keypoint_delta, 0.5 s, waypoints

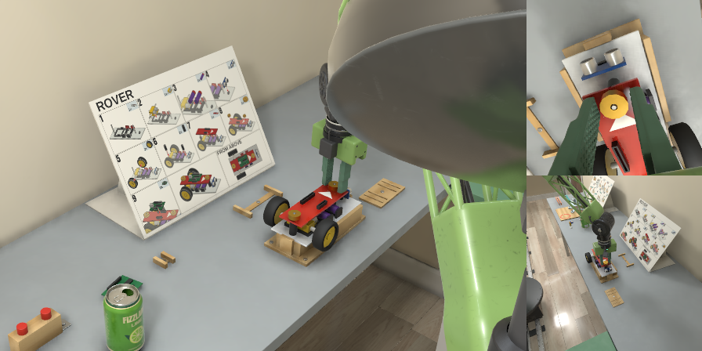R 191 908 1420, 0 100 0, 72 0 -69, 32. Base. Camera 1794, 2 53 85, 100 -4 0

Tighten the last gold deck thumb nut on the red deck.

R500500500534501484465501516 B500500500
